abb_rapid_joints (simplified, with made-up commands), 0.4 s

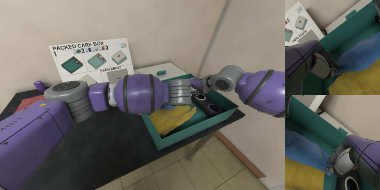R joints 104 61 -80 101 63 -46 26, 600 -231 64, 10 4 -99, 93 36 11, 0, tips 16 32 124, 23 45 124, 4 46 125, -12 47 122. L joints 107 4 -88 94 34 -106 104, 536 -70 64, 10 4 -99, -92 -36 -11, 0, tips 16 -40 122, 21 -55 125, 4 -55 125, -12 -51 122. Torso joints 357. Base. Head 0 42. Camera 190 0 442, 74 0 -67, 0 -100 0
T_ROB_R: MoveAbsJ [104.2,60.7,-80.4,100.8,63.1,-45.8,25.8], v10, fine, tool0;
T_ROB_R: g_MoveTo 0.0;
T_ROB_R: Set_thumb [15.8,31.9,124.1];
T_ROB_R: Set_index [22.6,45.3,124.0];
T_ROB_R: Set_middle [3.8,46.3,125.3];
T_ROB_R: Set_ring [-12.4,46.9,121.8];
T_ROB_L: MoveAbsJ [107.5,4.1,-88.0,94.0,34.5,-105.5,104.3], v10, fine, tool0;
T_ROB_L: g_MoveTo 0.0;
T_ROB_L: Set_thumb [15.8,-40.1,122.5];
T_ROB_L: Set_index [20.7,-54.6,124.6];
T_ROB_L: Set_middle [3.8,-55.3,124.5];
T_ROB_L: Set_ring [-12.5,-51.0,121.8];
Set_torso [356.6];
Set_base [0.0,0.0,0.0];
Set_head [0.1,42.3];

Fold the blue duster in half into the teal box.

T_ROB_R: MoveAbsJ [99.4,68.2,-80.9,108.5,59.0,-42.0,28.8], v150, fine, tool0;
T_ROB_R: Set_thumb [16.8,50.2,117.9];
T_ROB_R: Set_index [19.7,36.9,119.9];
T_ROB_R: Set_middle [4.2,41.7,122.5];
T_ROB_R: Set_ring [-12.4,47.6,121.8];
T_ROB_L: MoveAbsJ [104.4,1.6,-91.0,98.2,33.4,-109.5,110.8], v150, fine, tool0;
T_ROB_L: Set_thumb [17.1,-52.9,117.5];
T_ROB_L: Set_index [20.5,-46.1,121.6];
T_ROB_L: Set_middle [4.4,-52.7,123.5];
T_ROB_L: Set_ring [-12.5,-51.8,121.7];
Set_torso [355.8];
Set_base [-0.1,-0.2,0.0];
Set_head [0.1,42.2];
